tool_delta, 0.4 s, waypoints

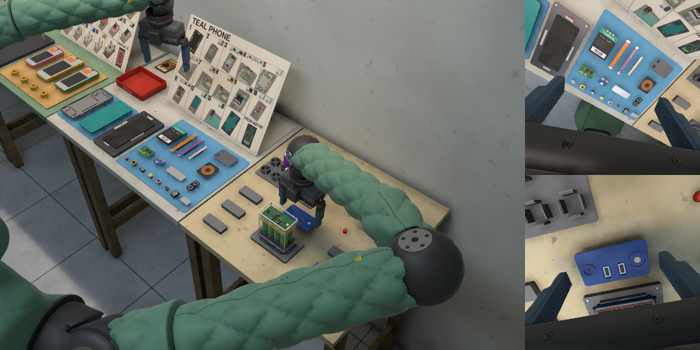R 100 1039 898, 0 100 0, 74 0 -68, 107. L -262 786 1217, 0 100 0, 93 0 -37, 110. Camera 1882, 0 71 70, 100 0 0

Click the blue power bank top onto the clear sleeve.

R501501515500500500500 L500500500500500500500
